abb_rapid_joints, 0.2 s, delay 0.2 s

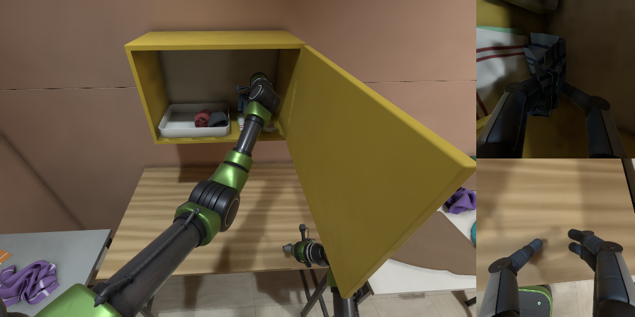R joints 2 -5 115 40 -87 67, 547 -166 819, 61 1 -79, 19 -97 14, 39, tips 0 -29 145, 12 27 147, -12 28 146. L joints -19 65 56 131 39 40, 935 46 1249, 79 14 -59, 58 9 81, 0, tips 0 9 143, 12 -7 145, -12 -7 145. Torso joints 558. Base. Head 7 39. Camera 120 10 1575, 77 10 -63, 13 -99 0
T_ROB_R: MoveAbsJ [2.5,-4.6,114.9,40.2,-86.6,66.8], vmax, fine, tool0;
T_ROB_R: g_MoveTo 39.1;
T_ROB_R: Set_thumb [0.0,-28.8,145.3];
T_ROB_R: Set_index [11.5,27.2,147.0];
T_ROB_R: Set_middle [-11.5,27.6,146.4];
T_ROB_L: MoveAbsJ [-18.5,65.3,56.5,130.5,38.6,40.0], vmax, fine, tool0;
T_ROB_L: g_MoveTo 0.0;
T_ROB_L: Set_thumb [0.0,9.1,142.8];
T_ROB_L: Set_index [11.5,-7.5,145.0];
T_ROB_L: Set_middle [-11.5,-6.8,144.9];
Set_torso [558.3];
Set_base [0.0,0.0,0.0];
Set_head [7.4,39.0];

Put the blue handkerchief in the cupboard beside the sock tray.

T_ROB_R: g_MoveTo 39.0;
T_ROB_R: Set_thumb [0.0,-28.4,146.1];
T_ROB_R: Set_index [11.5,27.3,146.9];
T_ROB_R: Set_middle [-11.5,27.7,146.7];
T_ROB_L: MoveAbsJ [-18.6,65.6,57.4,137.7,44.9,34.0], vmax, fine, tool0;
T_ROB_L: Set_thumb [0.0,4.4,140.9];
T_ROB_L: Set_index [11.5,-3.4,143.5];
T_ROB_L: Set_middle [-11.5,-4.0,143.3];
Set_base [0.2,0.0,0.0];
